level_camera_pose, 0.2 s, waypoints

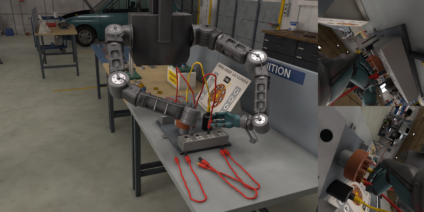R 186 555 1248, 64 25 73, -76 5 65, 9, tips 16 33 125, 22 57 126, 4 58 125, -13 52 123. L 264 578 1159, -99 13 -7, 6 -7 -100, 13, tips 16 -34 124, 22 -62 126, 4 -62 125, -13 -57 123. Base. Camera 1500, 1 39 92, 100 -2 0
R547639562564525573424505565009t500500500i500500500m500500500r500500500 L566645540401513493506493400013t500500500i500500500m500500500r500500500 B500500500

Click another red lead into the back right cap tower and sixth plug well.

R546639562564525573424505565000t502524491i498484493m501494497r500498499 L566645541401513493506493400000t501477491i499517494m500507497r500503499
